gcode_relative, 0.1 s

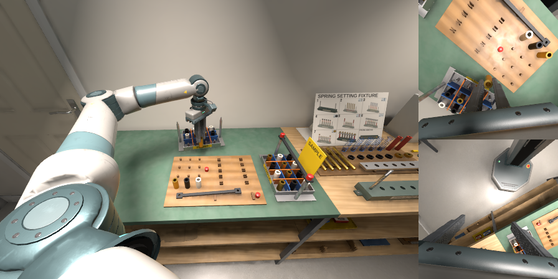R 444 -275 329, 0 0 -100, 0 100 0, 128. L 571 442 131, -1 -1 -100, -100 4 1, 23. Base. Head 37 39. Camera 123 52 602, 62 47 -63, 60 -80 0

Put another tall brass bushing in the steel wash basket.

T2 G91 G1 X22.3 Y-0.5 Z-1.2 A0.0 B0.0 C0.0 S14.7
